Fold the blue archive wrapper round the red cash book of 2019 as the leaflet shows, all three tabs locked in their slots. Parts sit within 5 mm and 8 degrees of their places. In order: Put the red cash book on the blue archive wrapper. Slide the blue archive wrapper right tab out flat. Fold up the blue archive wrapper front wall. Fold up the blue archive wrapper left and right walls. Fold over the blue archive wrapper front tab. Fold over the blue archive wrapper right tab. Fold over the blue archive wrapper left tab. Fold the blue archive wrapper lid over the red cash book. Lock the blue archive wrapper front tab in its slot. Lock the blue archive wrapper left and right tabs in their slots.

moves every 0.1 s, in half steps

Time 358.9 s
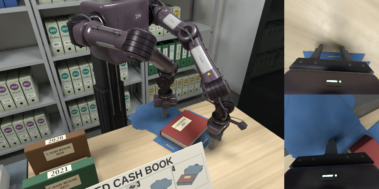C533 R522674462500600500600500503000e494557413 L573674414500600500429500429059e549573479

hold
L500502504
hold
L499502506
L499500506501504497500
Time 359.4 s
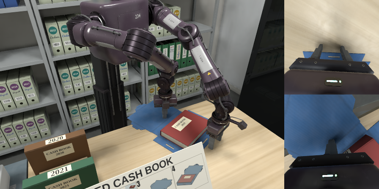C533 R522674462500600500600500503000e494557413 L573674414500600500429500430059e549573479

L495500508503508498500
L491500513502506499500
L485500517500504500500
L482500521
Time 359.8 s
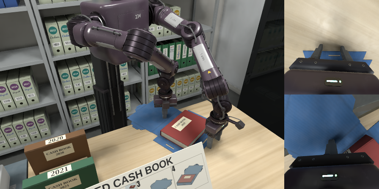C533 R522674462500600500600500503000e495557413 L572674415501600500426501432059e552571480

L487500520499500503500
L489498516496500509500
L489498516495494510500
L490498518497478507500
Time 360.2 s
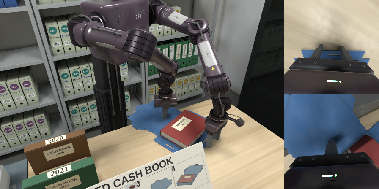C533 R522674463500600500600500504000e495557413 L572674416498600495431495428059e559569485

L490498518502474503500
L491496515507480500500
L487492513509490499500
L484488512
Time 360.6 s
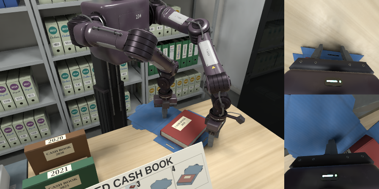C533 R522674463499600501600501504000e495557413 L572672417501600497439498421059e560569485

L482486513505502504500
L480486517505504504500
L473484522504506502500
L468484528506510501500
